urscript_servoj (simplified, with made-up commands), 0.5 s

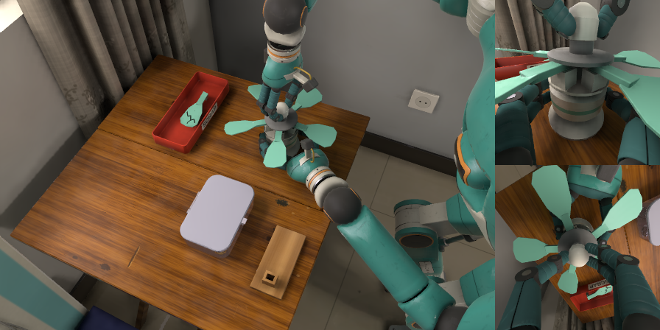R joints 104 70 -61 117 91 -93 22, 474 -173 764, 0 1 -100, 65 76 1, 21, tips 0 -19 146, 12 19 147, -12 19 146. L joints 40 6 -33 105 -150 27 -113, 474 -170 678, 54 -83 -13, -84 -55 0, 68, tips 0 43 145, 12 -42 147, -12 -42 146. Torso joints 283. Base. Camera 460 447 1451, 9 -56 -82, -99 -9 -4
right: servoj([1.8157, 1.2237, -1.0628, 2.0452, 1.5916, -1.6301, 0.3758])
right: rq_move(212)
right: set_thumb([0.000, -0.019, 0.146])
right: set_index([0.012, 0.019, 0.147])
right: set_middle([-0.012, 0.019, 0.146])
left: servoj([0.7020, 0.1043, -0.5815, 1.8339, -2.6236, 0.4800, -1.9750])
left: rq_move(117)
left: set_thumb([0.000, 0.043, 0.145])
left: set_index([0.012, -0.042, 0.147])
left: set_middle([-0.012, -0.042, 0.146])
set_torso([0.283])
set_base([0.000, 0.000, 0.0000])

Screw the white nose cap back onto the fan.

right: servoj([1.8294, 1.2228, -1.0684, 2.0464, 1.5999, -1.6298, 1.5551])
right: rq_move(242)
right: set_thumb([0.000, -0.016, 0.144])
right: set_index([0.012, 0.017, 0.146])
right: set_middle([-0.012, 0.017, 0.146])
left: servoj([0.7022, 0.1006, -0.5774, 1.8425, -2.6297, 0.4901, -1.9724])
left: rq_move(147)
left: set_thumb([0.000, 0.007, 0.135])
left: set_index([0.012, -0.011, 0.140])
left: set_middle([-0.012, -0.011, 0.140])
set_torso([0.280])
set_base([0.000, 0.000, 0.0001])
